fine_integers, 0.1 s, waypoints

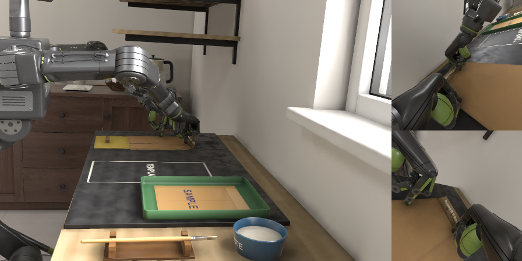R 581 -2 29, 17 10 -98, 82 53 20, 0, tips 21 44 80, 17 46 124, 6 43 74, -10 40 67, -22 39 60. L 506 109 27, 1 -29 -96, -78 60 -19, 0, tips 21 -44 80, 17 -47 124, 6 -44 74, -10 -40 66, -22 -39 60. Base. Camera 217 -1454 413, 26 94 -22, 97 -25 6
58142,-249,2943,14431,26593,2665,0,2121,4402,8035,1747,4613,12393,634,4345,7408,-1025,3983,6669,-2207,3888,5988,50579,10934,2738,13006,-26988,4056,0,2081,-4395,8031,1735,-4690,12411,576,-4380,7390,-1026,-4038,6606,-2201,-3862,5970,0,0,0

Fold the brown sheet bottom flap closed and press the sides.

55615,-263,829,14503,26725,2326,0,2184,4415,8053,1654,5266,12569,662,4382,7382,-1028,3983,6657,-2179,3885,6022,50504,11068,1386,12996,-26895,3786,0,2153,-4469,8049,1537,-5525,12606,610,-4350,7458,-1029,-4038,6598,-2190,-3808,6035,2,-1,4
